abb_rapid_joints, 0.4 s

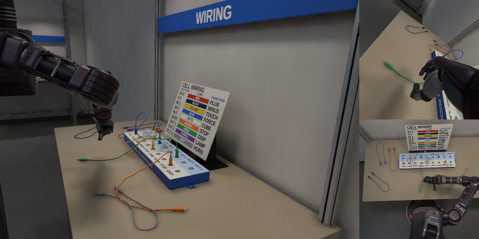R joints 69 45 -106 124 51 -40 22, 342 -25 115, -8 -2 -100, 34 94 -4, 13, tips 14 22 91, 14 57 91, 6 37 62, -8 34 55, -18 33 50. Torso joints 782. Base. Camera 169 -1108 481, 43 87 -25, 90 -44 3
MoveAbsJ [69.5,44.8,-106.3,123.8,51.0,-40.1,22.0], vmax, fine, tool0;
g_MoveTo 12.7;
Set_thumb [14.2,21.7,90.6];
Set_index [14.2,57.2,91.4];
Set_middle [5.6,36.9,62.4];
Set_ring [-8.0,33.6,55.0];
Set_little [-18.0,32.7,50.0];
Set_torso [781.8];
Set_base [0.0,0.0,0.0];

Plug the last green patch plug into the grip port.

MoveAbsJ [66.0,39.3,-109.8,110.1,83.8,-26.3,3.4], vmax, fine, tool0;
g_MoveTo 13.1;
Set_thumb [13.7,21.4,90.4];
Set_index [13.9,57.6,91.3];
Set_middle [5.6,36.6,62.3];
Set_ring [-8.1,33.7,54.3];
Set_little [-17.8,32.8,50.2];
